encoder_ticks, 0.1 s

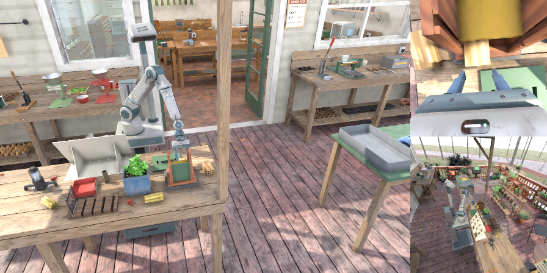R joints -61 35 -16 120 -38 14 85, 434 319 74, 39 0 -92, 0 -100 0, 62. Torso joints 592. Base. Camera 1790 224 1034, -85 16 -51, 20 98 -3
1354,2443,1870,3416,1619,2204,3013,62,592,0,0,2048

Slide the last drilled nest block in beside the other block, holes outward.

1198,2472,1716,3448,1487,2140,3200,53,592,0,0,2048
